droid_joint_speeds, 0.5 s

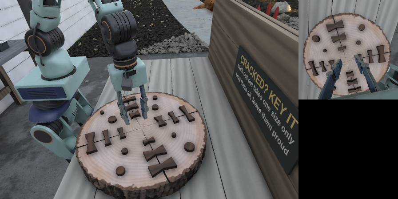R joints 9 26 -32 112 19 46 14, 396 -258 170, 1 0 -100, -91 -41 -1, 50. Torso joints 400. Base. Camera 501 -721 574, -9 80 -59, 100 5 -8

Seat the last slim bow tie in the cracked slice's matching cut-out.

[-0.21, -0.47, -0.15, 0.12, -0.33, 0.26, 0.26, 0.42, 0.000, 0.000, 0.000, 0.000]
